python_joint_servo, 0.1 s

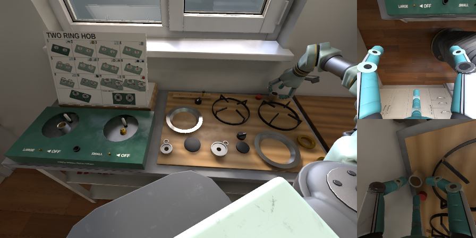R joints 74 82 -83 59 -110 73 25, 435 -749 71, 30 -16 -94, -34 90 -26, 48, tips 0 -32 147, 28 16 147, -28 16 146. L joints 125 64 -104 106 -117 129 -93, 418 369 286, 0 0 -100, 0 -100 0, 142, tips 0 82 147, 71 -41 147, -71 -41 147. Torso joints 307. Base. Head -25 49. Camera 94 -35 559, 59 -28 -75, -43 -90 0
right.servo_j([1.298, 1.427, -1.442, 1.028, -1.918, 1.271, 0.438])
right.gripper.move(0.048)
right.move_thumb(0.000, -0.032, 0.147)
right.move_index(0.028, 0.016, 0.147)
right.move_middle(-0.028, 0.016, 0.146)
left.servo_j([2.180, 1.112, -1.811, 1.852, -2.036, 2.247, -1.631])
left.gripper.move(0.142)
left.move_thumb(0.000, 0.082, 0.147)
left.move_index(0.071, -0.041, 0.147)
left.move_middle(-0.071, -0.041, 0.147)
torso.move(0.307)
base.move(0.000, 0.000, 0.000)
head.move(-0.443, 0.849)

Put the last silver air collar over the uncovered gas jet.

right.servo_j([1.285, 1.404, -1.442, 0.986, -1.900, 1.255, 0.421])
right.gripper.move(0.047)
right.move_middle(-0.027, 0.015, 0.146)
left.servo_j([2.179, 1.110, -1.811, 1.849, -2.036, 2.247, -1.632])
